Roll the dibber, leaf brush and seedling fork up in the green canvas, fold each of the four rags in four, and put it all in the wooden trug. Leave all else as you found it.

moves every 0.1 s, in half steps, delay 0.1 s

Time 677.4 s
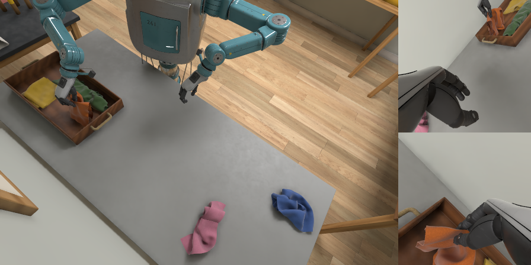C561 R382711392500600500448500415000t517538626i524551626m504549625e356657476 L511694401501600500574499568034t515477625i521428626m504429625e594632446

R498480494500492500500
hold
hold
hold
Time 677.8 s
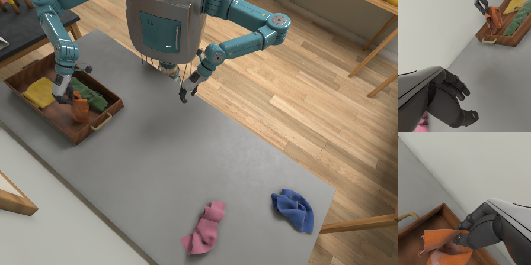C561 R382707391500600500454500411000t517538626i524551626m504549625e356655476 L511694401501600500574499568034t515477625i521428626m504429625e594632446

hold
hold
hold
hold
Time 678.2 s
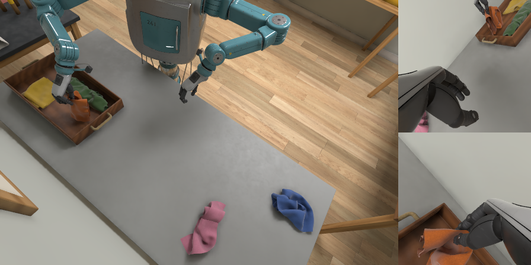C561 R382707391500600500453500411000t517538626i524551626m504549625e356655476 L511694401501600500574499568034t515477625i521428626m504429625e594632446

hold
hold
hold
hold
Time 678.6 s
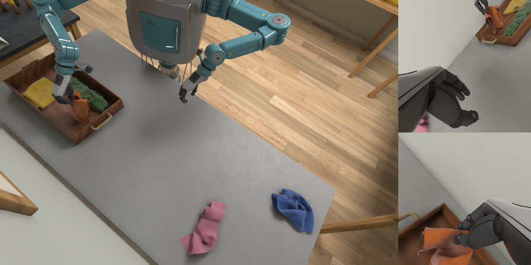C561 R382707391500600500453500411000t517538626i524551626m504549625e356655476 L511694401501600500574499568034t515477625i521428626m504429625e594632446

hold
hold
hold
hold
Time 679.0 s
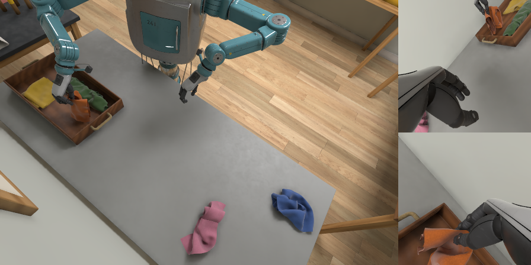C561 R382707391500600500453500411000t517538626i524551626m504549625e356655476 L511694401501600500574499568034t515477625i521428626m504429625e594632446

hold
hold
hold
hold
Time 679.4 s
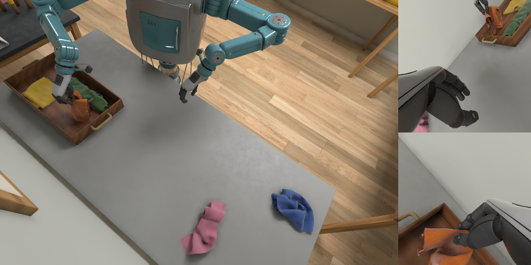C561 R382707391500600500453500411000t517538626i524551626m504549625e356655476 L511694401501600500574499568034t515477625i521428626m504429625e594632446

hold
hold
hold
hold
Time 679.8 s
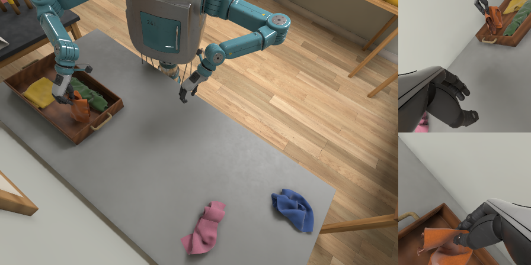C561 R382707391500600500453500411000t517538626i524551626m504549625e356655476 L511694401501600500574499568034t515477625i521428626m504429625e594632446

hold
hold
hold
hold
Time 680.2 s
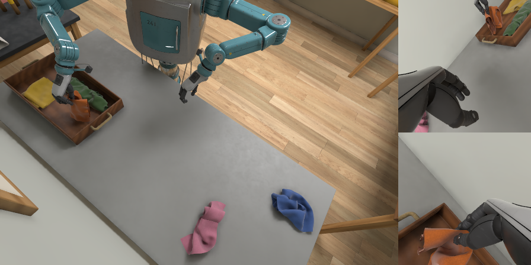C561 R382707391500600500453500411000t517538626i524551626m504549625e356655476 L511694401501600500574499568034t515477625i521428626m504429625e594632446

hold
hold
hold
hold
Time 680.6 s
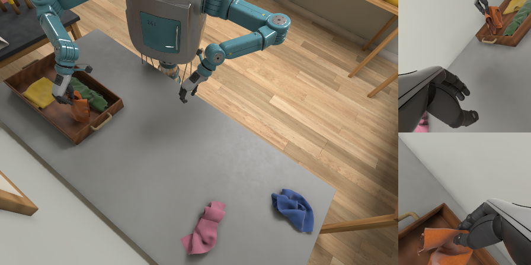C561 R382707391500600500453500411000t517538626i524551626m504549625e356655476 L511694401501600500574499568034t515477625i521428626m504429625e594632446

hold
R496496500500492500500
R494494502498486501500
R492490503498482501500
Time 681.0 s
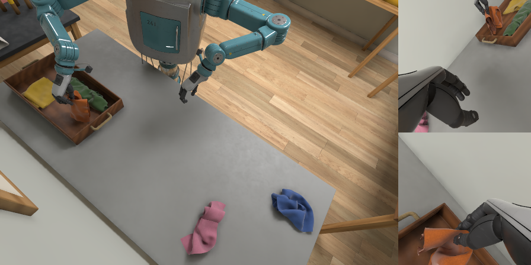C561 R382707391500600500455500411000t517538626i524551626m504549625e355654476 L511694401501600500574499568034t515477625i521428626m504429625e594632446

R492490503501480502500
R491490504501478502500
R489490505500476500500
R487490506500474500500
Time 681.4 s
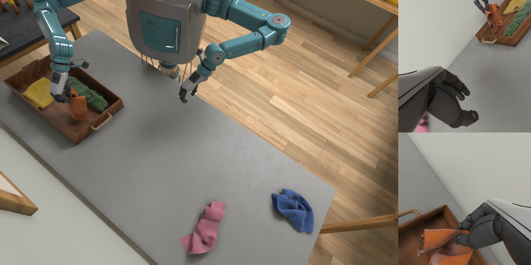C561 R380705391499600500468500405000t517538626i524551626m504549625e353653479 L511694401501600500574499568034t515477625i521428626m504429625e594632446

R486490504501474502500e487486518
R484492505499474503500e487484518
R484492505499472503500
R482494509501470502500
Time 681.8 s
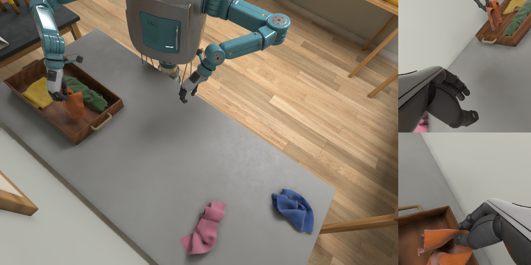C561 R377703392498600500487499401000t517538626i524551626m504549625e351651483 L511694401501600500574499568034t515477625i521428626m504429625e594632446

R482496509500468500500
R479498511500468500500
R474500515501468502500
R470500519501466502500
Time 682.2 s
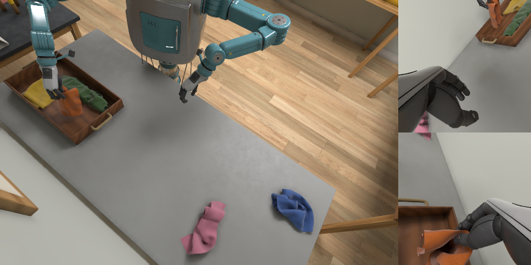C561 R373702394497600499509499400000t516538626i524551626m504549625e349650487 L511694401501600500574499568034t515477625i521428626m504429625e594632447

R466502522498466501500
R460502523498466501500
R459502524498464501500
R459500524501462502500
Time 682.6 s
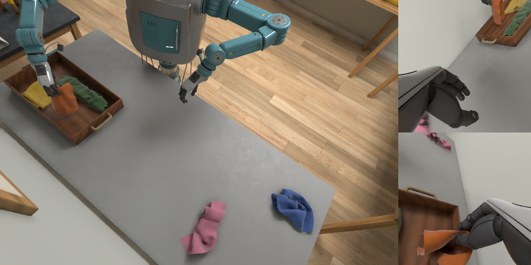C561 R366702398496600498533499405000t516539625i524551626m504549625e347650492 L511694401501600500574499568034t515477625i521428626m504429625e594632447

R460500526501462502500
R461500525499464503500
R463502524498464501500
R468502521498462501500
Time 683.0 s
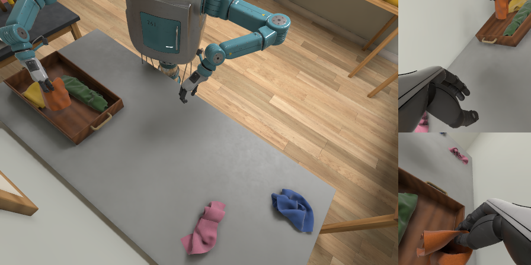C561 R357702403496600496556499417000t516539625i524551626m504549625e346650494 L511694401501600500574499568034t515477625i521428626m504429625e594632446

R475502516499462503500
R483502511499464503500
R492508505501468502500
R501528497501480502500
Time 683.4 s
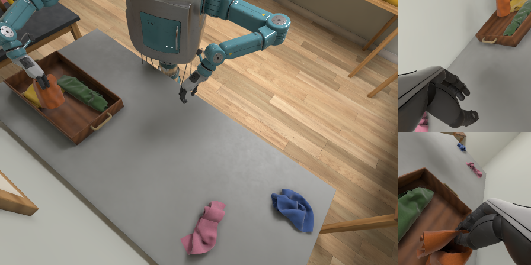C561 R352703407496600494576499435000t516539625i524551626m504549625e347652492 L511694401501600500574499568034t515477625i521428626m504429625e594632446

R512546490e510512482
R519546488501500502500
R521532484
R522524483501500502500
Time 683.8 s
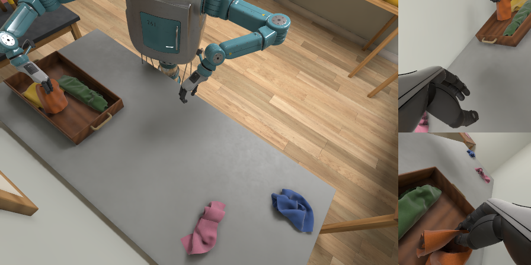C561 R354710405496600494581500442000t516539625i524551626m504549625e349654488 L511694401501600500574499568034t515477625i521428626m504429625e594632446

R524522482502500503500
R526518481
R528516480
R526512481501500502500
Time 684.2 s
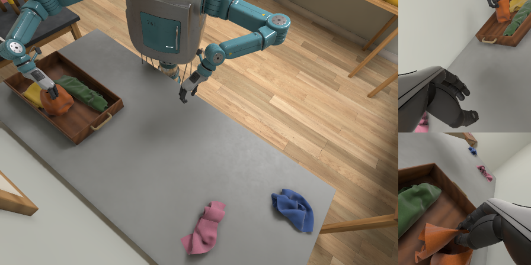C561 R359714402494600495581502442000t516539625i524551626m504549625e351656484 L511694401501600500574499568034t515477625i521428626m504429625e594632446

R528510480
R528506480501502502500
R528506480
R528504480501500502500
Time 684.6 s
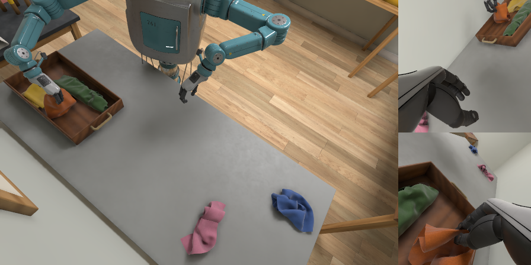C561 R364717398493600496581503442000t516539625i524551626m504549625e354657480 L511694401501600500574499568034t515477625i521428626m504429625e594632446

R526504481
R526502481501500502500
R522500483
R515500490
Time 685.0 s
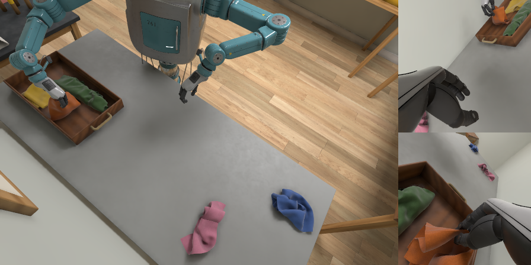C561 R370718394492600497581504442000t516539625i524551626m504549625e356658477 L511694401501600500574499568034t515477625i521428626m504429625e594632446

hold
hold
hold
hold
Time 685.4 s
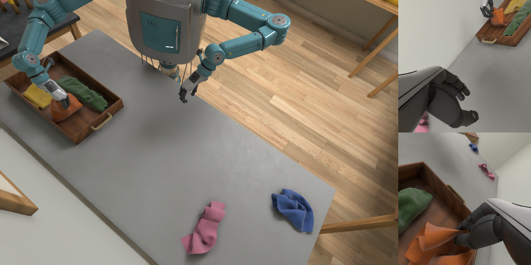C561 R372718393492600497581505442000t516539625i524551626m504549625e357658475 L511694401501600500574499568034t515477625i521428626m504429625e594632446

R502500499
R504504495501500502500
R506508494
R508508495
R507508496
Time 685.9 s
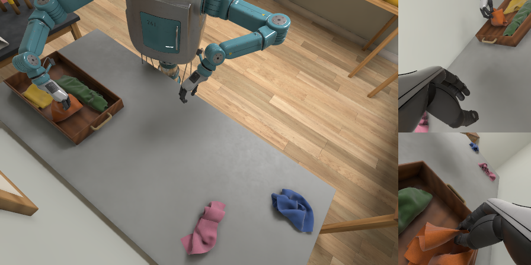C561 R373718392492600497581505442000t516539625i524551626m504549625e358658474 L511694401501600500574499568034t515477625i521428626m504429625e594632446

R507508496501500502500
R507508496
R508508495501500502500
R506510494
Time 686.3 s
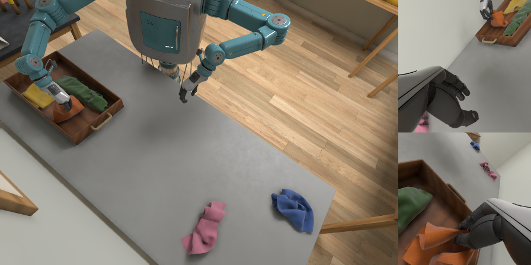C561 R374720391491600498581506442000t516539625i524551626m504549625e359659473 L511694401501600500574499568034t515477625i521428626m504429625e594632446

R506510494501500502500e506496491
R508508495
R508506495
R507508496501500502500
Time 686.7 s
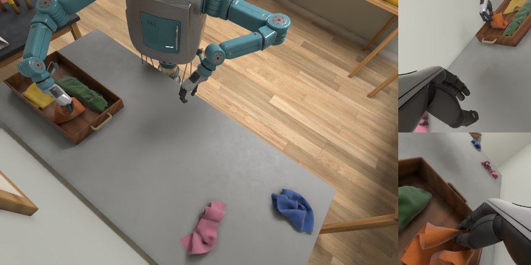C561 R375722390490599499581507442000t516539625i524551626m504549625e360659471 L511694401501600500574499568034t515477625i521428626m504429625e594632446

R507510496
R507510496
R507510496501500502500
R506508494
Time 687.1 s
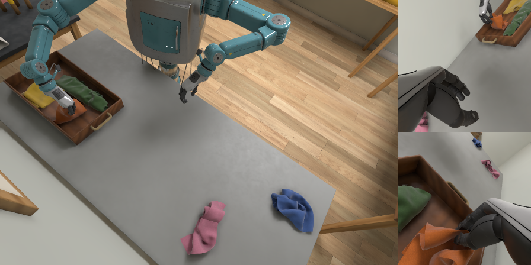C561 R377724389489599499581508442000t516539625i524551626m504549625e362660470 L511694401501600500574499568034t515477625i521428626m504429625e594632446

R506508494
R507508496
R507508496501500502500
R508508495
